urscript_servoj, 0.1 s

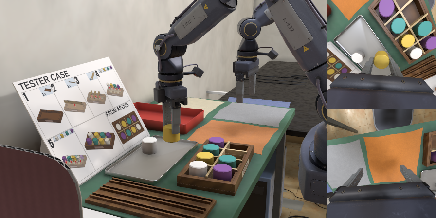R joints -10 24 1 111 -26 52 28, 412 -170 129, 0 0 -100, 0 100 0, 110. L joints -15 37 -14 92 -15 54 66, 504 189 112, 0 0 -100, -80 59 0, 45. Torso joints 495. Base. Camera -7 1102 472, 48 -83 -28, -87 -50 -2
servoj([-0.1755, 0.4115, 0.0152, 1.9429, -0.4493, 0.9078, 0.4905]) # right
rq_move(0) # right
servoj([-0.2632, 0.6389, -0.2411, 1.6107, -0.2544, 0.9443, 1.1539]) # left
rq_move(151) # left
set_torso([0.495])
set_base([0.000, 0.000, 0.0000])

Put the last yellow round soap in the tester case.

servoj([-0.3295, 0.5684, -0.2532, 1.7585, -0.2711, 0.8910, 1.2238]) # left
rq_move(165) # left
